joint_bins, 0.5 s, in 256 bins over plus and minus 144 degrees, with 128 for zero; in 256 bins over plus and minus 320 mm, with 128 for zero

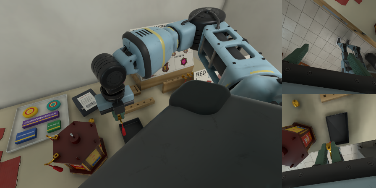R joints 117 48 -104 127 90 -81 99, 374 -190 991, 2 -2 -100, -34 -94 1, 13. L joints 130 90 -82 132 -69 112 -134, 279 402 1148, 1 0 -100, 0 -100 0, 110. Torso joints 474. Base. Head -45 46. Camera 124 -57 1394, 49 -49 -72, -71 -71 0

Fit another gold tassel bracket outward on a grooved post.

128 107 132 120 131 128 140 20 128 128 128 128 128 128 128 255 128 128 128 128 128 128
